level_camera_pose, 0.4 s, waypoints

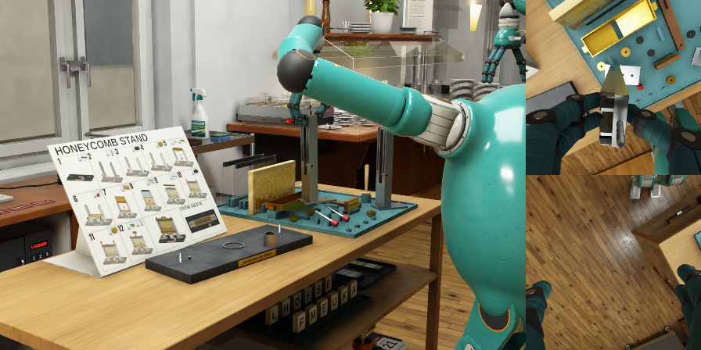R 740 104 2078, 1 100 0, -91 1 -42, 126, tips 0 -75 146, 12 74 147, -12 74 147. L 121 202 1772, 0 100 1, 93 0 37, 18, tips 0 18 145, 12 -17 146, -12 -17 146. Base. Camera 480, 0 19 98, 100 0 0
R685526770501600500409501458126t500500500i500500500m500500500 L530550693500600501593500537018t500500500i500500500m500500500 B500500500

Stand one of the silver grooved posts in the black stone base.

L525550683500600500546500589003t500477489i500519492m500520492
